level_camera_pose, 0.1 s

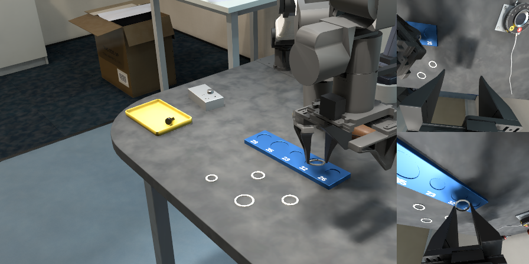R 184 501 791, -2 92 -38, 100 1 -3, 31. L 227 407 647, -3 100 -3, 53 -2 -85, 75. Camera 535, -4 48 88, 100 7 0
R546625448498592462600501497031 L557602412497600497553498415075

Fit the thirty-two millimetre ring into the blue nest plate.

R545626450499592461600500497028
